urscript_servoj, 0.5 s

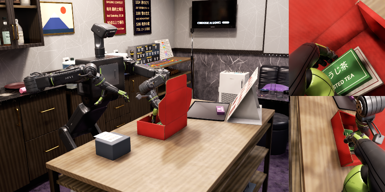R joints 92 78 -78 124 108 -66 -16, 371 -234 154, 0 -1 -100, 47 88 -1, 96, tips 15 -36 106, 21 129 107, 4 130 108, -12 131 104, -31 125 83. L joints 81 4 -88 77 44 -84 82, 567 -52 32, 0 2 -100, -99 -13 0, 87, tips 15 4 124, 21 -97 126, 4 -97 125, -12 -97 121, -27 -94 107. Torso joints 347. Base. Camera 1537 -1261 592, -65 72 -25, 75 67 -3
servoj([1.6092, 1.3645, -1.3686, 2.1699, 1.8808, -1.1480, -0.2839]) # right
rq_move(0) # right
set_thumb([0.015, -0.036, 0.106]) # right
set_index([0.021, 0.129, 0.107]) # right
set_middle([0.004, 0.130, 0.108]) # right
set_ring([-0.012, 0.131, 0.104]) # right
set_little([-0.031, 0.125, 0.083]) # right
servoj([1.4168, 0.0680, -1.5420, 1.3363, 0.7744, -1.4661, 1.4375]) # left
rq_move(25) # left
set_thumb([0.015, 0.004, 0.124]) # left
set_index([0.021, -0.097, 0.126]) # left
set_middle([0.004, -0.097, 0.125]) # left
set_ring([-0.012, -0.097, 0.121]) # left
set_little([-0.027, -0.094, 0.107]) # left
set_torso([0.347])
set_base([0.000, 0.000, 0.0000])

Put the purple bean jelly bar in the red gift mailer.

set_thumb([0.014, -0.037, 0.106]) # right
servoj([1.4954, 0.0829, -1.4667, 1.3834, 0.8373, -1.5611, 1.3979]) # left
rq_move(45) # left
set_thumb([0.015, -0.002, 0.124]) # left
set_index([0.021, -0.091, 0.125]) # left
set_middle([0.004, -0.091, 0.125]) # left
set_ring([-0.012, -0.092, 0.121]) # left
set_little([-0.027, -0.093, 0.108]) # left
set_base([0.000, 0.000, -0.0001])
